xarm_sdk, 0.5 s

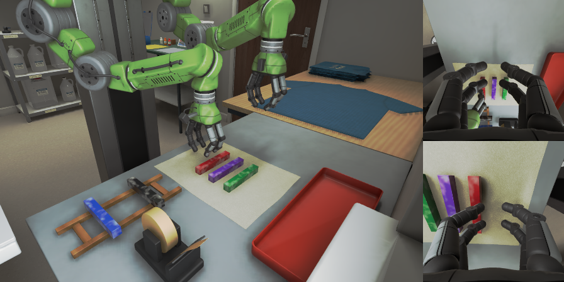R 385 2 45, 1 0 -100, -100 -6 -1, 29, tips 18 -23 146, 18 23 147, -18 22 147, -18 -23 146. L 471 171 167, 0 0 -100, 100 0 0, 23, tips 18 20 147, 18 -19 146, -18 -19 146, -18 19 146. Base. Camera 849 -459 425, -60 64 -48, 72 69 1
right.set_servo_cartesian([384.9, 1.5, 44.6, -179.4, -0.2, -86.5])
right.set_gripper_position(199)
right.move_thumb(18.4, -22.6, 146.2)
right.move_index(18.4, 22.8, 146.6)
right.move_middle(-18.4, 22.4, 146.5)
right.move_ring(-18.4, -22.9, 146.5)
left.set_servo_cartesian([470.6, 170.7, 167.3, -179.8, 0.1, 89.7])
left.set_gripper_position(157)
left.move_thumb(18.4, 20.0, 146.9)
left.move_index(18.4, -19.2, 146.2)
left.move_middle(-18.4, -19.2, 146.2)
left.move_ring(-18.4, 19.3, 146.4)
base.move(0.0, 0.0, 0.0)

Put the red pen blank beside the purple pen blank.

right.set_servo_cartesian([404.1, 1.7, 24.0, -180.0, -0.2, -85.6])
right.set_gripper_position(202)
right.move_thumb(18.4, -22.8, 146.3)
right.move_index(18.4, 23.2, 146.7)
right.move_middle(-18.4, 22.8, 146.6)
right.move_ring(-18.4, -23.1, 146.1)
left.set_servo_cartesian([470.9, 170.4, 167.3, -179.8, 0.0, 89.7])
left.set_gripper_position(160)
left.move_thumb(18.4, 20.1, 146.9)
left.move_index(18.4, -19.6, 146.3)
left.move_middle(-18.4, -19.6, 146.3)
left.move_ring(-18.4, 20.3, 146.3)
base.move(-0.1, 0.0, 0.0)
